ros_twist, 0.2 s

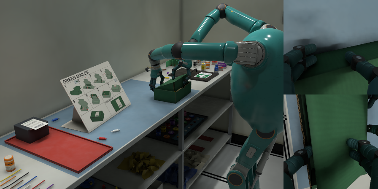R 495 -22 110, 28 22 -94, 96 -2 28, 60, tips 0 -39 146, 12 35 147, -12 40 146. L 615 44 59, 6 -25 -97, -18 -95 24, 50, tips 0 34 146, 12 -33 147, -12 -33 147. Base. Camera -338 1690 709, 52 -78 -34, -84 -54 -4

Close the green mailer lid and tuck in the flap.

right_twist: {linear: {x: -0.031, y: -0.004, z: -0.016}, angular: {x: -0.02, y: 0.44, z: 0.08}}
right_gripper: {position: 0.047}
right_thumb: {thumb_x: 0.000, thumb_y: -0.028, thumb_z: -0.001}
right_index: {index_x: 0.000, index_y: 0.024, index_z: 0.001}
right_middle: {middle_x: 0.000, middle_y: 0.013, middle_z: -0.001}
left_twist: {linear: {x: 0.000, y: 0.000, z: 0.000}, angular: {x: 0.00, y: 0.00, z: 0.00}}
left_gripper: {position: 0.051}
left_thumb: {thumb_x: 0.000, thumb_y: 0.000, thumb_z: 0.000}
left_index: {index_x: 0.000, index_y: 0.000, index_z: 0.000}
left_middle: {middle_x: 0.000, middle_y: 0.000, middle_z: 0.000}
cmd_vel: {linear: {x: 0.000, y: 0.000}, angular: {z: 0.00}}
